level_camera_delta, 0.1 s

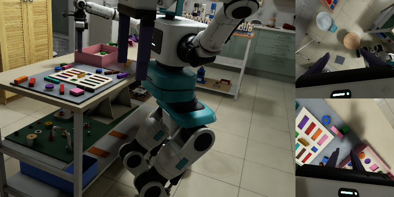R -363 391 1593, 1 100 0, -22 0 98, 45. L -22 184 638, 0 100 0, -38 0 92, 128. Base. Camera 508, 4 38 92, 99 -10 0

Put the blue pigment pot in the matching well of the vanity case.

R470501455500517501500 L500500500 B500500500
